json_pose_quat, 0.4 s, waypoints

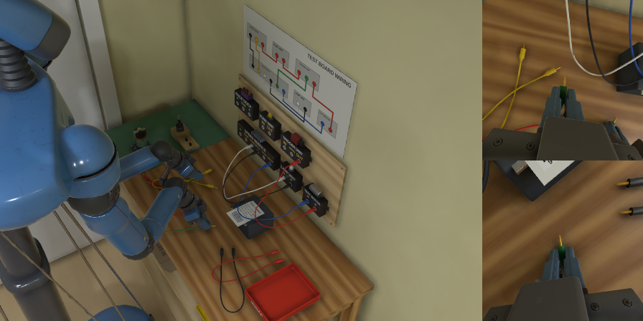R 477 40 18, 37 -19 -91, -46 -89 0, 10. L 530 180 126, 58 0 -82, 1 -100 0, 10. Base. Camera -58 -1029 1437, 40 62 -68, 84 -54 0
{"right": {"position": [0.477, 0.040, 0.018], "rotation": [0.051, 0.949, -0.231, 0.209], "gripper": 0.010}, "left": {"position": [0.530, 0.180, 0.126], "rotation": [0.001, 0.953, 0.004, 0.302], "gripper": 0.010}, "base": [0.000, 0.000, 0.000]}

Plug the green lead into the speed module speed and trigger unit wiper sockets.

{"right": {"position": [0.479, 0.040, 0.127], "rotation": [0.058, 0.942, -0.228, 0.240], "gripper": 0.000}, "left": {"position": [0.562, 0.205, 0.218], "gripper": 0.000}}
